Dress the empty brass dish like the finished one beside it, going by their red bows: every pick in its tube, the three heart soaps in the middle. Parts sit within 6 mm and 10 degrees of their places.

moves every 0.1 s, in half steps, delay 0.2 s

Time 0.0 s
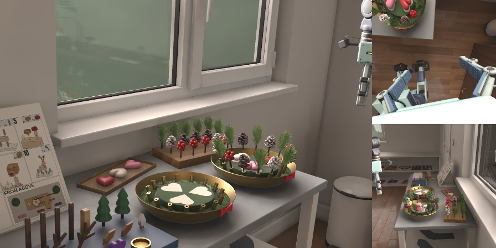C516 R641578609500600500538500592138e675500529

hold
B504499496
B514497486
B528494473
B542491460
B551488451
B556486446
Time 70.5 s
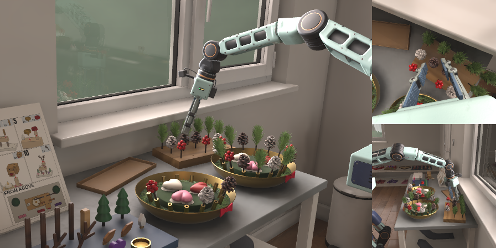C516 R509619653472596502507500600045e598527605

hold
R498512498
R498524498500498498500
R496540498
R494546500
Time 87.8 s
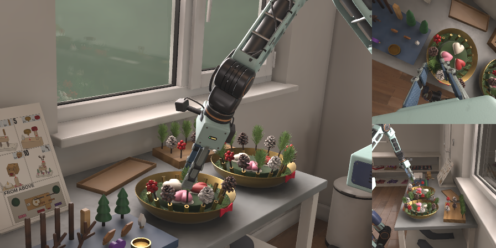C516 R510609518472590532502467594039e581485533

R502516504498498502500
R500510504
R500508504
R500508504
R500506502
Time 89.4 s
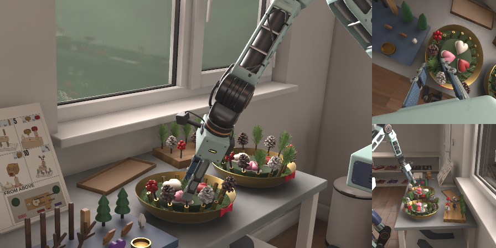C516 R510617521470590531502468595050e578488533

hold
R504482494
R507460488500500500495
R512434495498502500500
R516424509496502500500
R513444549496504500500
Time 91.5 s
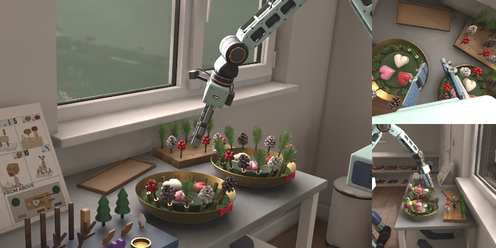C516 R517607593472594517512485598045e602484574

R506510607494504502500e526548568
R506510607494504502500e524552565
R506510607496504500500e519554557
R506510603496504500500
R506512605494506502500
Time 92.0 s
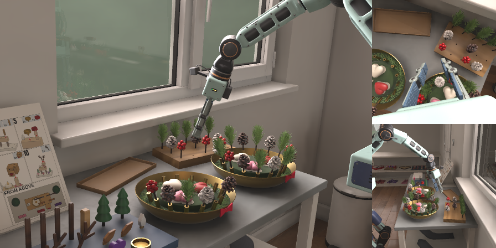C516 R518610625473596512515492599045e610500596

R506512609494506502500
R504516606496504502500
R502522598496504500500
R500530568
R498532538500502500500
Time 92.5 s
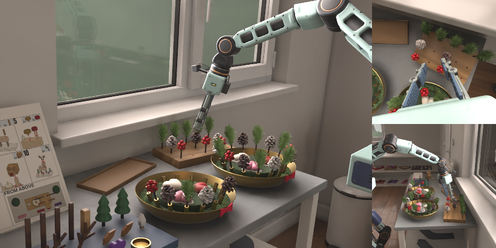C516 R520613651473596507519498598045e610515606

R497518514500502502500
R500504504
hold
R500500500
hold
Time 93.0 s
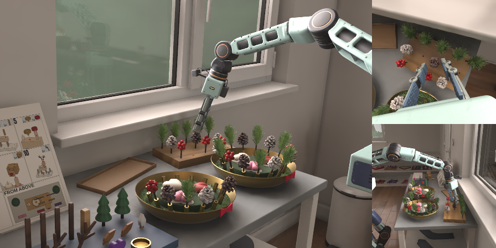C516 R520619661473596505520501598045e607526609

hold
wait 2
R498512500
R496524502
R494538502
R494544500
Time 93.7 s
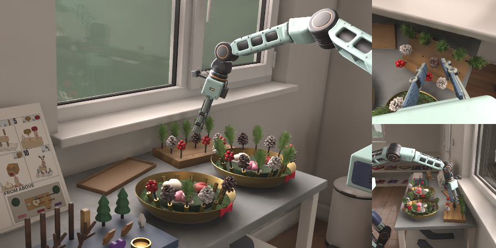C516 R519621661473596505520500598045e607526609

R494540500
R494528500
R498516500
R500506500
hold
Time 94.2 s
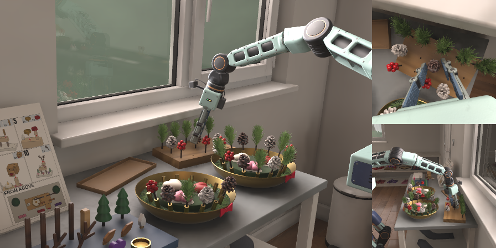C516 R518630661473596505520500598045e604532610

R500500500500500498487
R500500500
hold
hold
hold
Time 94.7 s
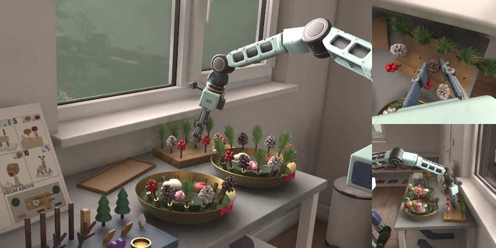C516 R518630661474596505520500598035e604533609

R500500500500500500495
hold
hold
R500482500
R500460500
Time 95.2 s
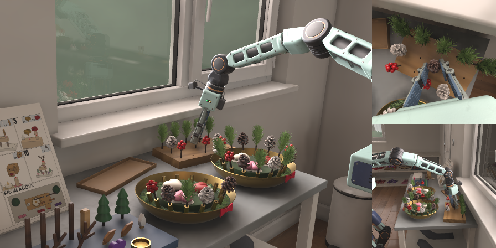C516 R518630661473596505520500598035e604533609

R500432496498498500500e512470497
R497418486496496500500
R490422457492496500500
R482440427490494497500
R477462409488494497500
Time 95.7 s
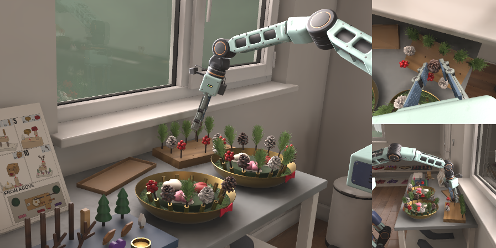C516 R517613657473596502518503598035e606524608

R476480400488492497500
R476488398488492499500
R476490398488494499500e497478488
R476490396488494499500e493484490
R476490398488492497500
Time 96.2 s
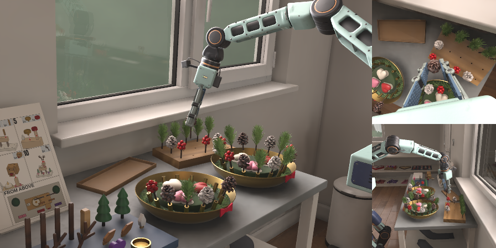C516 R511607630475596491513512598035e605514603

R476490398488492497500
R476490398488494499500
R476494396488494499500
R478502401488494497500
R481522405488492497500
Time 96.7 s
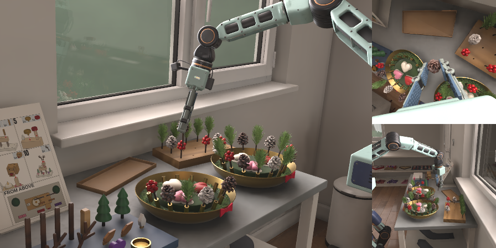C516 R505605605477595481507521597035e602510599

R489540415490494499500e480520501
R495546444492496500500
R499540474
R502524492
hold
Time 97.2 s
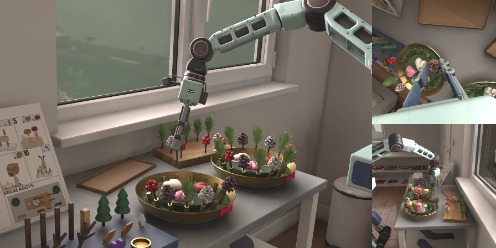C516 R501613585480594472503529596035e597513597

hold
hold
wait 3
R500510494
R501518490
R501518490
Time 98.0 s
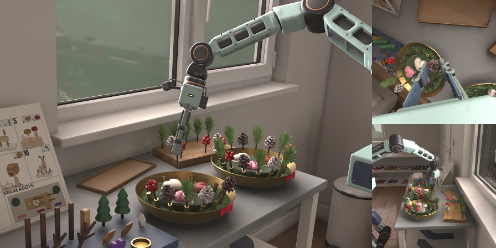C516 R502615584480594472503529596035e596514598

R500512494
R500510496
R500510498
hold
hold
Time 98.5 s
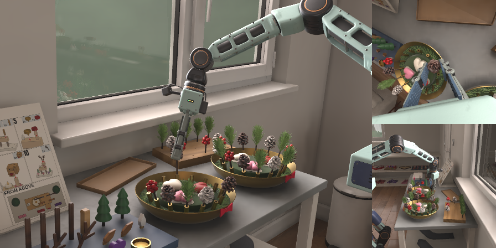C516 R502619582480594472503529596035e595515597

hold
R500500500
R500502500
R502510496
R502518494
R500520494
R500518494500500500511
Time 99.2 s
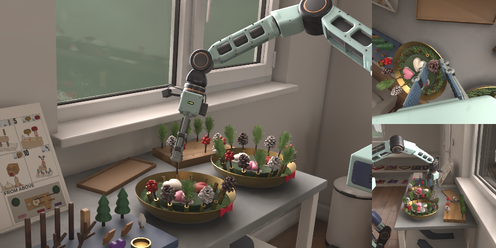C516 R502620582480594472503529596035e595516598

R500510496
hold
R500500500
hold
hold
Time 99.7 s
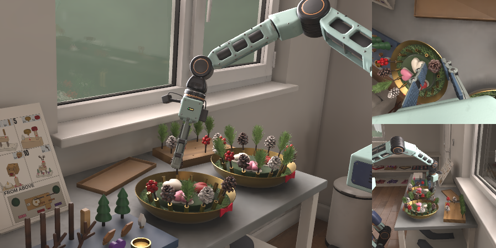C516 R502624581480594472503529596046e594517598

R502480506
R503458516
R503444544506504502500
R502448572510506505500
R496470596514508507500
R494494610516510507500
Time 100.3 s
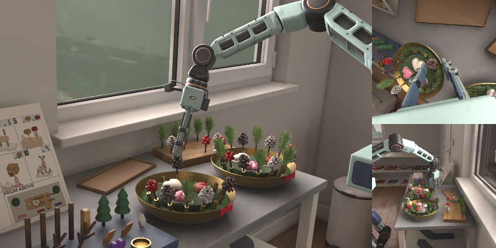C516 R503614589478594476505526597046e598511597

R494506610516510507500e509518517
R494506612516510507500
R493506616516510507500
R492506612516510507500
R492512612518510507500
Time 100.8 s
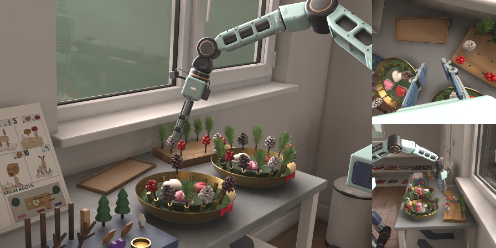C516 R501613617471595490511514598046e600514600

R492516606518510507500
R492526576514508507500
R491530544510506505500
R495520518
hold
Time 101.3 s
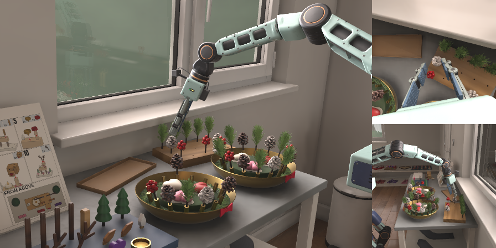C516 R499618642465594505519502598046e599523603

hold
hold
hold
R498512500502502500500
R496524500
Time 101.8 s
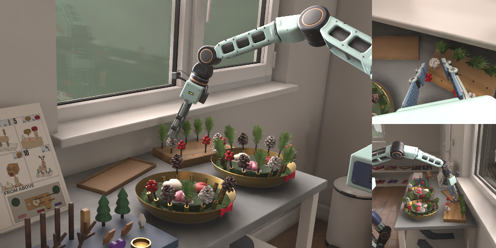C516 R498619644465593506520501598046e598524603

R494538500
R492542502
R494538502
R496528502
R498514500
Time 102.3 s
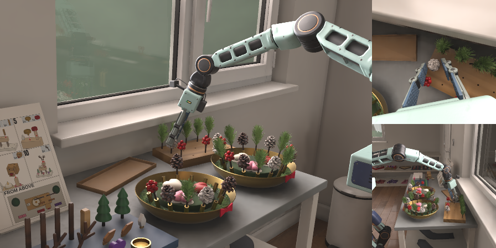C516 R497628644465593507520500598046e595528603

R498504500
hold
R500500500500500500485
hold
hold
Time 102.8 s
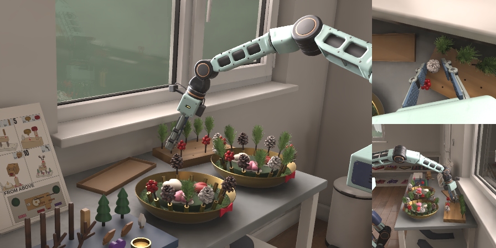C516 R497631644465593507520500598046e594531604

hold
hold
hold
R500500500500500500495
hold
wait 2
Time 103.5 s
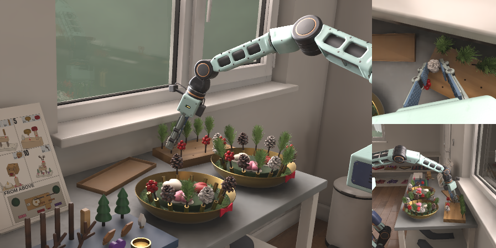C516 R497631644465593507520500598035e594531604

hold
R500482500
R500462500
R498436492500500498500
R495426478498498494500e503464488
R487440447498496492500
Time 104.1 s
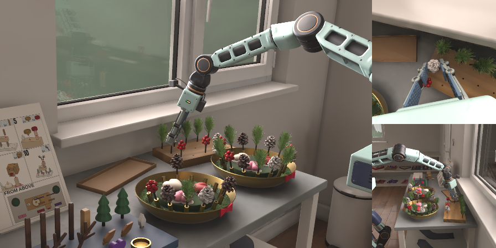C516 R497625644465593508521500598035e595528603

R479468419498494492500
R474486402499494490500
R476490398499494490500
R476492398499494490500
R476492400499494490500
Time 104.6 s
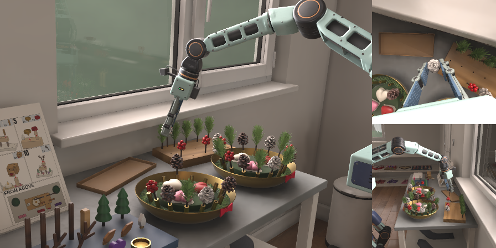C516 R492613625472596505516499599035e592518597

R476492402497494490500
R476492400497494490500
R476492400499494490500
R476492400499494490500e466502460
R476492402498494492500
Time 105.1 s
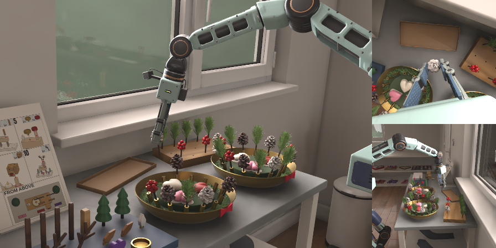C516 R485611595481598502510499599035e580513582

R476492402496494492500
R476494400497494490500
R476494400499494490500
R480502403499494490500
R485514409498494492500
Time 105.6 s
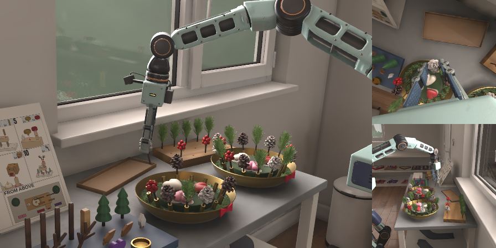C516 R479609570489599500505501600035e572515573

R495530442
R505532478500498498500
R508522498
hold
hold
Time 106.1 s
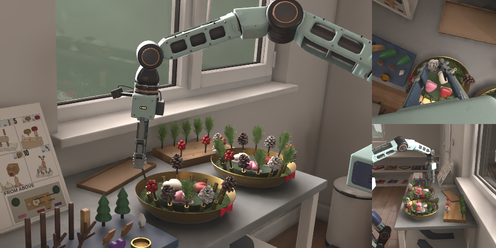C516 R477615555495600499501501600035e565520563

hold
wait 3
R502506498
R506514496
R506514498
R504510500
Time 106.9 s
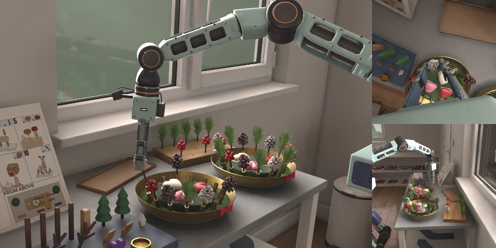C516 R477616554495600499501501600035e565520563

R502508500
R502510500
Re502504506
hold
hold
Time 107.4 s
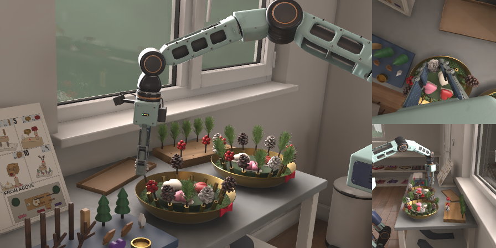C516 R478618554495600499501501600035e565520564

hold
R504510500
R506520498
R508522498
R506518498500500500512
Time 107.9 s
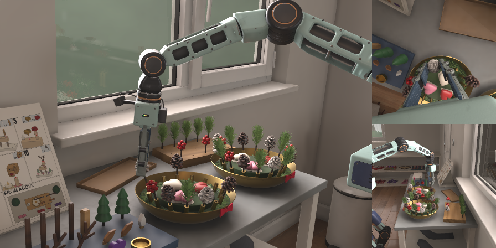C516 R479619554495600499501501600035e565520564

R504510500
hold
hold
hold
hold
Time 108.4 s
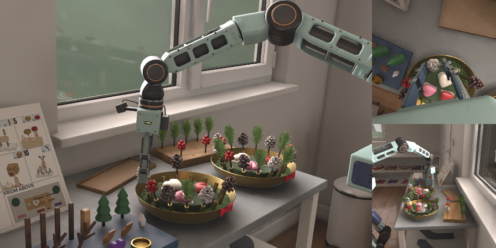C516 R480623554495600499502501600047e565521565

R496482500
R496462504500498502492
R501444522500494506500
R507442545500492508500
R518462571497488510500
R529486588495486512500e554478571
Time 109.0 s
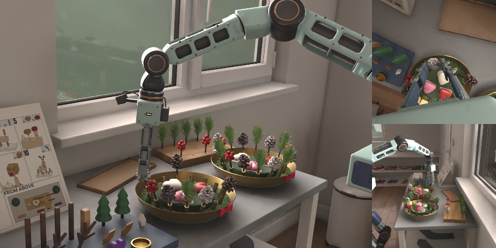C516 R480614557492600499499501600039e569514568

R536502598495486512500e560488576
R536504598497486514500e560490570
R535504594497484514500e558498565
R535504596497484512500e558506563
R535504596497486512500e557514561
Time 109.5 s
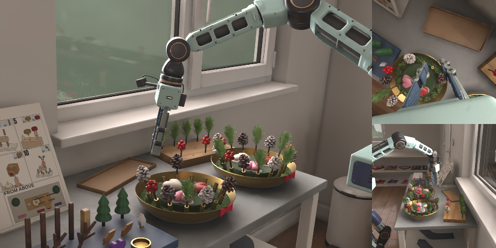C516 R488612581481598495485503599039e585511586

R535504596499486512500e559520559
R535504594499486512500e557526555
R535506596497486514500e555532553
R534504598497486514500e555536549
R535506596497486512500
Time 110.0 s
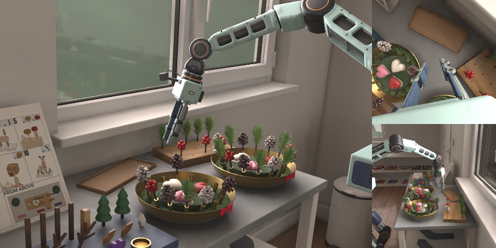C516 R497613605472595490472502596039e598515599

R535510594497486512500
R531516588497486512500
R519524561499490510500
R506530530500494506500
R499520510
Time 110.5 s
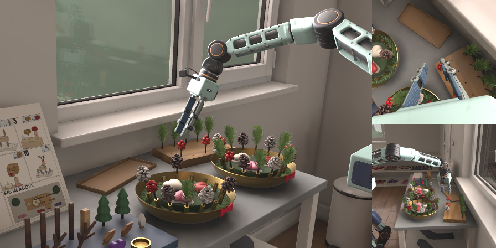C516 R507616633462591481458501591039e611530612

hold
R500500500502500500500
hold
R500500500
hold
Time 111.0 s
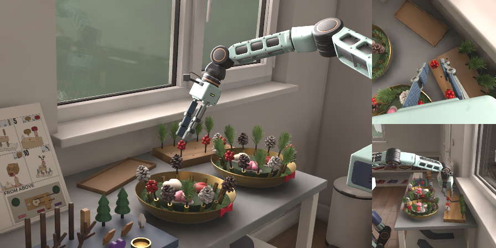C516 R507619635460590481456500590039e611532612

hold
R498508498
R498518496
R496532494
R494540494
R494534496
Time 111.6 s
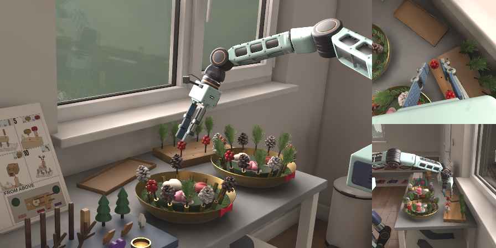C516 R506623634461590481456500590039e611534612

R496522498
R498512498
R498504500
hold
R500498500500500500487
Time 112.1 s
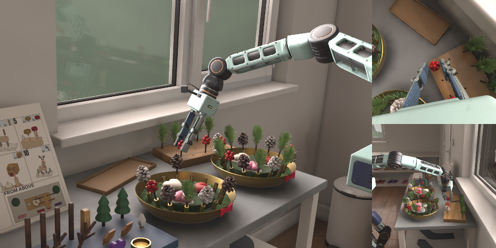C516 R505629633461590481456500590039e609537613

hold
hold
hold
R500500500500500500496
hold
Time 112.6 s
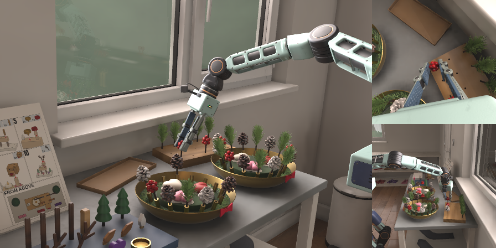C516 R505629633461590481456500590028e609537613

hold
R500484500
R498462500
R496436492498498498500
R491424479496496496500e495468490
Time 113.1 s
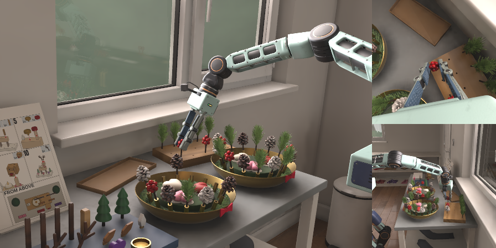C516 R505625634460590481456500590028e609535612

R479440449494494492500
R466464422493494490500
R459482406493492490500
R461488406493492490500
R461490406493492490500
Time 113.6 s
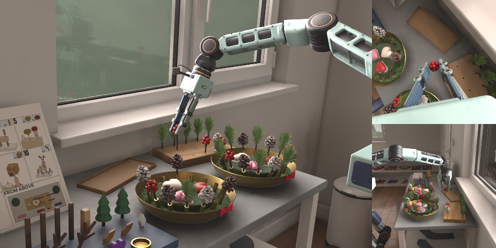C516 R500612621467591475453507588028e605528608

R459490408493492490500
R459488404493492490500e448510467
R461490406492492492500e446510465
R461490408492492492500e444512459
R459490406493494490500
